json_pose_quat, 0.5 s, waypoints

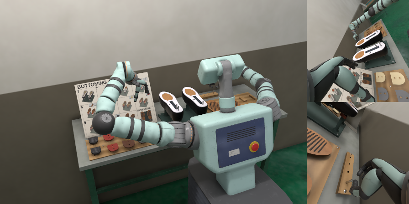R 685 -293 54, 0 1 -100, 45 89 0, 7, tips 15 26 91, 15 54 92, 6 37 62. L 436 285 249, 0 0 -100, -58 82 0, 81, tips 13 10 103, 18 -89 104, 3 -90 105. Base. Camera -710 601 913, 82 -27 -51, -33 -94 -4
{"right": {"position": [0.685, -0.293, 0.054], "rotation": [0.003, -0.231, -0.973, -0.003], "gripper": 0.007, "thumb": [0.015, 0.026, 0.091], "index": [0.015, 0.054, 0.092], "middle": [0.006, 0.037, 0.062]}, "left": {"position": [0.436, 0.285, 0.249], "rotation": [0.001, 0.303, -0.953, 0.001], "gripper": 0.081, "thumb": [0.013, 0.010, 0.103], "index": [0.018, -0.089, 0.104], "middle": [0.003, -0.090, 0.105]}, "base": [0.000, 0.000, 0.000]}

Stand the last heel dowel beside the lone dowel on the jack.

{"right": {"position": [0.686, -0.291, 0.024], "rotation": [0.000, -0.231, -0.973, -0.001], "thumb": [0.014, 0.026, 0.091]}, "left": {"position": [0.435, 0.285, 0.249]}}
